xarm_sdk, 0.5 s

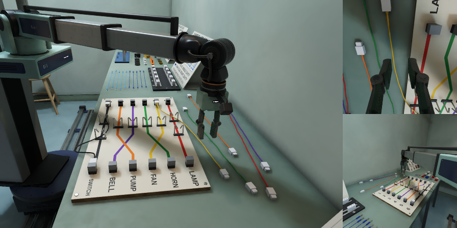R 855 -492 84, 0 1 -100, -96 -27 0, 28. Camera 760 -1053 415, -2 90 -44, 100 4 4
arm.set_servo_cartesian([855.2, -491.8, 84.4, 179.9, 0.4, -74.2])
arm.set_gripper_position(248)

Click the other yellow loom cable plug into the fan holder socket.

arm.set_servo_cartesian([900.2, -569.7, 57.5, 180.4, 0.1, -73.2])
